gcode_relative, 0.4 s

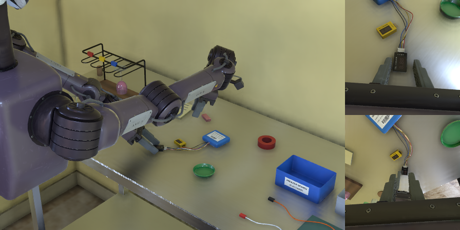R 683 -47 159, -12 35 -93, -71 -68 -17, 22. L 604 62 16, 43 -57 -70, -79 -61 0, 40. Camera -547 -1046 1067, 64 58 -50, 66 -75 -1

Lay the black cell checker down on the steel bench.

T1 G91 G1 X0.8 Y0.0 Z-0.6
T2 G91 G1 X-3.4 Y5.4 Z10.7 A0.0 B0.0 C0.0 S44.8
